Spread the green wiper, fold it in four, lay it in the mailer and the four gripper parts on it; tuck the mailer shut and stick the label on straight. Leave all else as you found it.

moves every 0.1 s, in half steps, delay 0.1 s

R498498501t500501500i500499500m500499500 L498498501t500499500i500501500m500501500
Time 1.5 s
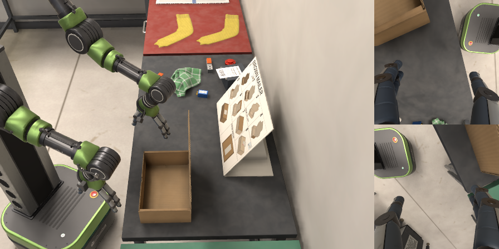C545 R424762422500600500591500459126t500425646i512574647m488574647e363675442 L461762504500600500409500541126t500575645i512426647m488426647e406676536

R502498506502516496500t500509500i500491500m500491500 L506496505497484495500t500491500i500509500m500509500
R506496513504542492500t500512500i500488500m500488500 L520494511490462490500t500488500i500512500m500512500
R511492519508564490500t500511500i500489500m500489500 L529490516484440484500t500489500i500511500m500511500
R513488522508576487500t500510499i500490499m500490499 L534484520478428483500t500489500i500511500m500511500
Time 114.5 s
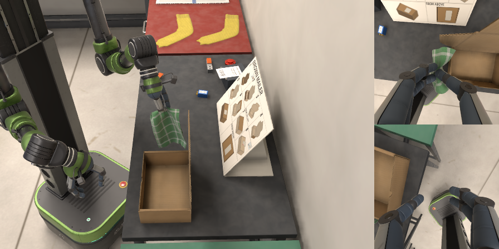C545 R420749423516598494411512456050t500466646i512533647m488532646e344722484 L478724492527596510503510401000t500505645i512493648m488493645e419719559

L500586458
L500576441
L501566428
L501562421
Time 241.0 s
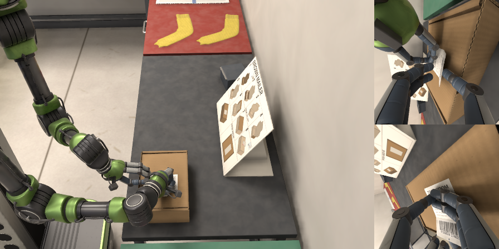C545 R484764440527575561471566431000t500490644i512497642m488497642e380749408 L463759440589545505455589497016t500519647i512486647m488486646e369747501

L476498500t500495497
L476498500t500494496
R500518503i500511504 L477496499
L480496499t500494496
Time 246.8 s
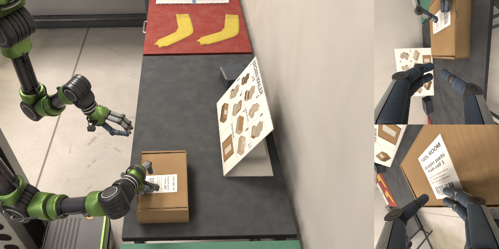C545 R465759440521580556473560424032t500474645i512523647m488522647e366751410 L443743482584550480451587511013t500516646i512486647m488486646e344751526

R511494505441466510500t500499500i500501500m500502500
R508496504439466511500t500501500
R508496504439466511500
R506498505439466511500i500499500
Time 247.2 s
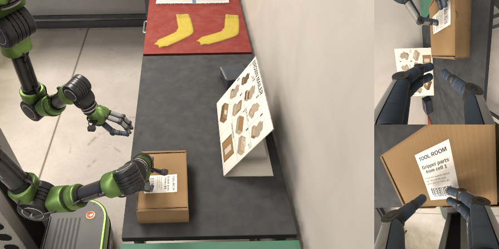C545 R466759440509594533485534407038t500471645i512527647m488526647e380749410 L443743482584550480451587511013t500516646i512486647m488486646e344751526

R506502505448470510500m500499500
R503510505463478506500t500501501i500499500
R502518503478488503500
R498524501t500502500i500499500
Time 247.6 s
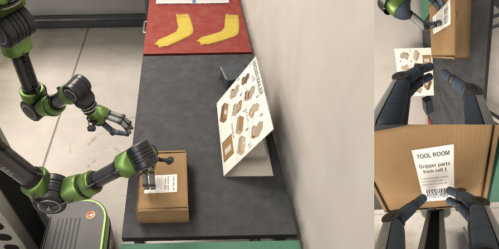C545 R467760440500600503502503400036t500472646i512526647m488525647e391745414 L443743482584550480451587511013t500516646i512486647m488486646e344751526

R497522500
hold
hold
hold
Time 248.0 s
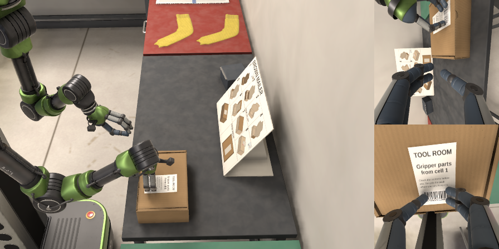C545 R467763440500600500503500400034t500474645i512525647m488525647e391745415 L443743482584550480451587511013t500516646i512486647m488486646e344751526

hold
R500502500
R503502500i500499500
R514502500
R528502502
R540502501
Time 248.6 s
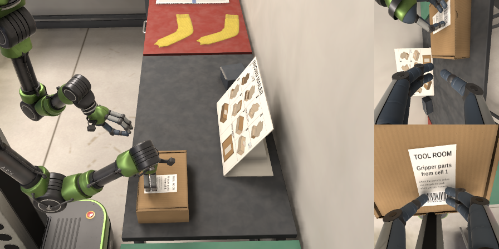C545 R468763440500600500503500400034t500474645i512525647m488525647e391745415 L443743482584550480451587511013t500516646i512486647m488486646e344751526

R546502502
R549502500t500499500i500501500
R549504500
R549504500
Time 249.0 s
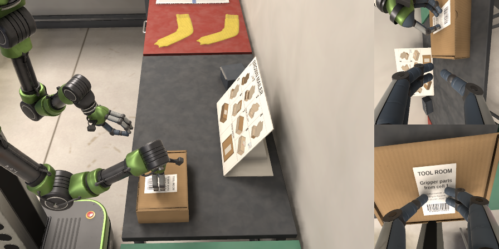C545 R476763441500600500503500400033t500474645i512524646m488525647e397742416 L443743482584550480451587511013t500516646i512486647m488486646e344751526

R549504500t500499501
R548504503i500502501
R547504501i500503501
R534504500i500503501
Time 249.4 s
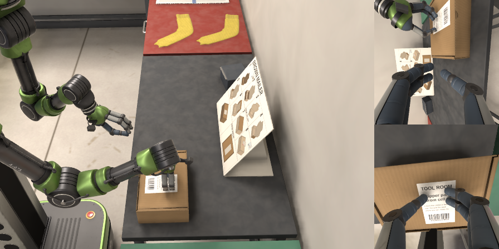C545 R484763441500600500503500400033t500474645i512524646m488525647e404739416 L442743482584550480451587511013t500516646i512486647m488486646e344751526

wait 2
Ri500501501m500500499
hold
R499504498500500500500
hold
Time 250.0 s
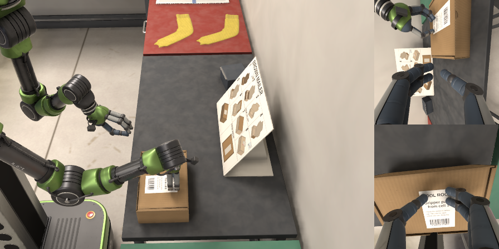C545 R487763441500600500503500400034t500474646i512525647m488525646e407737416 L443743482584550480451587511013t500516646i512486647m488486646e344751526

Rm500500501
R499484498
R498458497
R492436489503504498500t500491499i500510500m500508500
R482428474512508496500t500487500i500513500m500513500
R472432456518516495500
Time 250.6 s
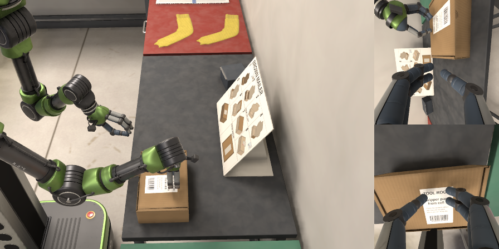C545 R487758440500600501503501400037t500472646i512527647m488526647e408736416 L443743482584550480451587511013t500516646i512486647m488486646e344751526

R464440442525520494500t500494500
R460446433529524492500
R458448427531526493500i500501500
R457450425531526493500
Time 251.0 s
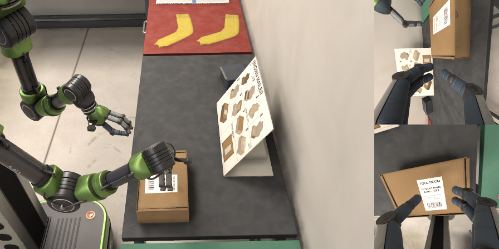C545 R483749434504599511495511401059t500461646i512538647m488537647e404739410 L443743482584550480451587511013t500516646i512486647m488486646e344751526

R455450426531526493500
R457452428531526493500
R457452428530526494500
R457452428529524492500
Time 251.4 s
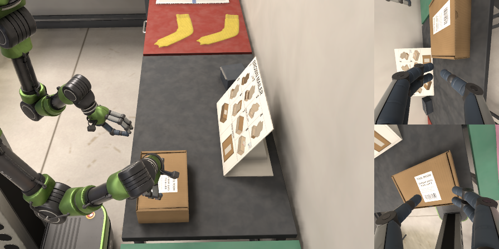C545 R476740421512595529480531407060t500461646i512538647m488538647e397742403 L443743482584550480451587511013t500516646i512486647m488486646e344751526

R457450428529524492500
R464460442524520493500
R476474463517514496500
hold
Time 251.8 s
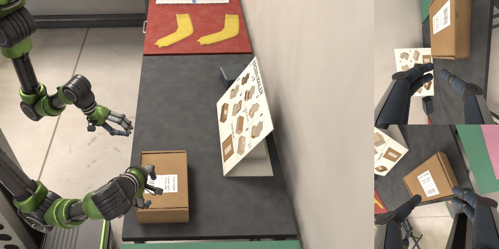C545 R469732409522588542469547417060t500461646i512538647m488538647e390744398 L443743482584550480451587511013t500516646i512486647m488486646e344751526

hold
hold
hold
hold
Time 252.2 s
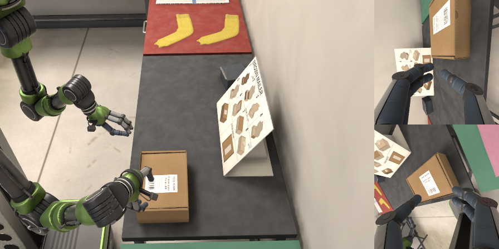C545 R468730407524586544467550420060t500461646i512538647m488538647e388745397 L443743482584550480451587511013t500516646i512486647m488486646e344751526

hold
hold
hold
hold
